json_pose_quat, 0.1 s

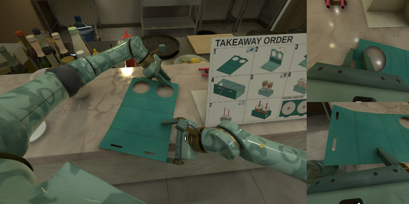R 327 92 -1, 0 77 -64, 92 25 30, 110. L 598 178 17, 14 -68 -72, -98 -19 -1, 27. Base. Head 24 49. Camera 108 31 457, 60 27 -76, 40 -91 0
{"right": {"position": [0.327, 0.092, -0.001], "rotation": [0.233, -0.499, -0.757, -0.353], "gripper": 0.110}, "left": {"position": [0.598, 0.178, 0.017], "rotation": [0.235, 0.713, -0.592, 0.295], "gripper": 0.027}, "base": [0.000, 0.000, 0.000], "head": [0.416, 0.857]}

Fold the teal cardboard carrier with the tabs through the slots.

{"right": {"position": [0.332, 0.093, 0.002], "rotation": [0.285, -0.536, -0.738, -0.293]}, "left": {"position": [0.598, 0.178, 0.016], "rotation": [0.237, 0.714, -0.591, 0.293], "gripper": 0.023}}
